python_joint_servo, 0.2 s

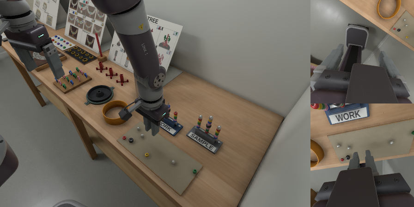R joints 27 41 35 87 0 17 -7, 401 -362 97, 0 0 -100, -34 -94 0, 19. L joints -40 24 8 109 0 39 40, 346 -54 293, 0 0 -100, 0 -100 0, 94. Torso joints 870. Base. Camera 50 -519 592, 66 27 -70, 37 -93 -1
right.servo_j([0.467, 0.709, 0.610, 1.520, -0.005, 0.297, -0.120])
right.gripper.move(0.019)
left.servo_j([-0.702, 0.411, 0.143, 1.906, 0.000, 0.683, 0.702])
left.gripper.move(0.094)
torso.move(0.870)
base.move(0.000, 0.000, 0.000)

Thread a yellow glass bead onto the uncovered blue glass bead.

right.servo_j([0.511, 0.719, 0.683, 1.570, -0.023, 0.170, -0.144])
left.servo_j([-0.702, 0.410, 0.143, 1.907, 0.000, 0.682, 0.702])
